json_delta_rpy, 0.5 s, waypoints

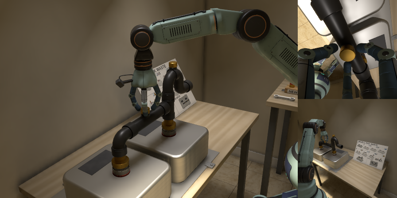R 528 259 300, 0 0 -100, 38 -93 0, 42, tips 0 -29 146, 25 15 146, -25 15 146. Base. Camera 133 1092 725, 38 -84 -39, -92 -40 -5

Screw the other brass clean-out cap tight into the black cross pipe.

{"arm": {"position": {"x": 0.1, "y": -1.8, "z": -0.2}, "rotation": {"roll": -0.2, "pitch": -0.3, "yaw": 66.1}, "thumb": {"thumb_x": 0.0, "thumb_y": -0.7, "thumb_z": 0.0}, "index": {"index_x": 0.7, "index_y": 0.1, "index_z": 0.0}, "middle": {"middle_x": -0.1, "middle_y": 0.1, "middle_z": -0.1}}}
